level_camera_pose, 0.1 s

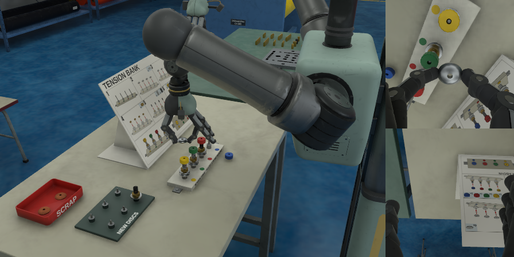R 17 398 1494, 0 100 0, -30 0 -95, 126, tips 0 -75 145, 23 74 147, 0 74 147, -23 74 147. L -36 586 1068, 3 100 -1, -100 3 2, 25, tips 0 23 145, 23 -91 139, 0 -20 146, -23 -87 141. Base. Camera 701, 0 46 89, 100 1 0
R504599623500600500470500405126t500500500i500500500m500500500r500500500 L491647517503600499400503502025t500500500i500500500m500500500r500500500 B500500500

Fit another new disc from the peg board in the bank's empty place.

L496646524503600499400503502010t500495498i500497498m500507498
